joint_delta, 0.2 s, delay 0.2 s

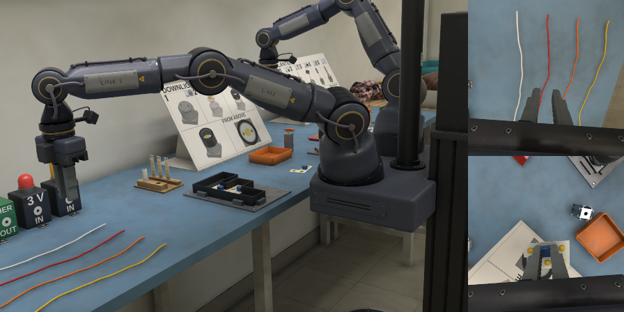R joints -6 37 -2 77 -20 69 -38, 549 -215 167, 0 -1 -100, -77 64 -1, 13. L joints 48 52 -13 23 -2 90 35, 420 713 142, -1 0 -100, -100 0 1, 18. Torso joints 468. Base. Camera -488 1276 486, 61 -75 -27, -78 -62 -6

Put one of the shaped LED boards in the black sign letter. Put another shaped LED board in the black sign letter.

R433485573594460478379494 B500500500
